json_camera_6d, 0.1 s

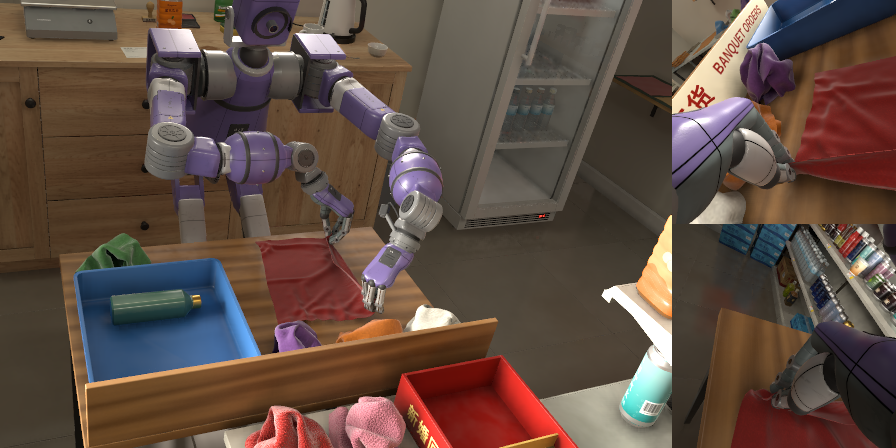R -7 24 1674, -15 84 52, 98 18 0, 0, tips 14 37 125, 22 48 125, 4 48 126, -13 48 122. L 73 168 1467, -16 84 52, 57 -35 74, 0, tips 14 -39 125, 19 -50 125, 5 -48 126, -12 -46 122. Base. Camera 927, 16 -84 -52
{"right": {"position": [-0.007, 0.024, 1.674], "rotation": [0.094, -0.507, 0.857, 0.984, 0.177, -0.004], "gripper": 0.000, "thumb": [0.014, 0.037, 0.125], "index": [0.022, 0.048, 0.125], "middle": [0.004, 0.048, 0.126], "ring": [-0.013, 0.048, 0.122]}, "left": {"position": [0.073, 0.168, 1.467], "rotation": [-0.804, -0.416, 0.425, 0.573, -0.351, 0.741], "gripper": 0.000, "thumb": [0.014, -0.039, 0.125], "index": [0.019, -0.050, 0.125], "middle": [0.005, -0.048, 0.126], "ring": [-0.012, -0.046, 0.122]}, "base": [0.000, 0.000, 0.000]}

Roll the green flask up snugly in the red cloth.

{"right": {"position": [-0.019, 0.021, 1.675], "rotation": [0.095, -0.510, 0.855, 0.984, 0.180, -0.002], "gripper": 0.000, "thumb": [0.017, 0.058, 0.117], "index": [0.020, 0.037, 0.120], "middle": [0.005, 0.042, 0.123], "ring": [-0.013, 0.047, 0.122]}, "left": {"position": [0.073, 0.168, 1.466], "rotation": [-0.805, -0.415, 0.425, 0.572, -0.351, 0.741], "gripper": 0.000, "thumb": [0.017, -0.060, 0.117], "index": [0.019, -0.038, 0.120], "middle": [0.005, -0.042, 0.122], "ring": [-0.012, -0.047, 0.122]}, "base": [0.000, 0.000, 0.000]}
